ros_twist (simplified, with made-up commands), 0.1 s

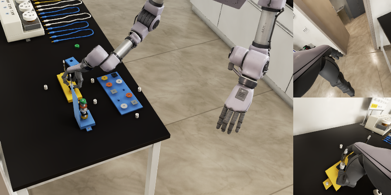R 512 -466 57, 44 7 -90, 1 -100 -7, 15, tips 15 25 108, 23 66 109, 5 44 69, -11 41 61, -27 38 55. L 494 296 315, 0 0 -100, -100 0 0, 96, tips 15 12 123, 26 -105 124, 5 -106 125, -16 -106 122, -40 -102 103. Base. Camera 1436 496 1285, -62 -36 -70, -55 83 5

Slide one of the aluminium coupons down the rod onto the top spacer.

right_twist: {linear: {x: -0.001, y: -0.005, z: 0.060}, angular: {x: 0.00, y: 0.00, z: 0.00}}
right_gripper: {position: 0.015}
right_thumb: {thumb_x: 0.000, thumb_y: 0.000, thumb_z: 0.000}
right_index: {index_x: 0.000, index_y: 0.000, index_z: 0.000}
right_middle: {middle_x: 0.000, middle_y: 0.000, middle_z: 0.000}
right_ring: {ring_x: 0.000, ring_y: 0.000, ring_z: 0.000}
right_little: {little_x: 0.000, little_y: 0.000, little_z: 0.000}
left_twist: {linear: {x: 0.000, y: 0.000, z: 0.000}, angular: {x: 0.00, y: 0.00, z: 0.00}}
left_gripper: {position: 0.096}
left_thumb: {thumb_x: 0.000, thumb_y: 0.000, thumb_z: 0.000}
left_index: {index_x: 0.000, index_y: 0.000, index_z: 0.000}
left_middle: {middle_x: 0.000, middle_y: 0.000, middle_z: 0.000}
left_ring: {ring_x: 0.000, ring_y: 0.000, ring_z: 0.000}
left_little: {little_x: 0.000, little_y: 0.000, little_z: 0.000}
cmd_vel: {linear: {x: 0.000, y: 0.000}, angular: {z: 0.00}}
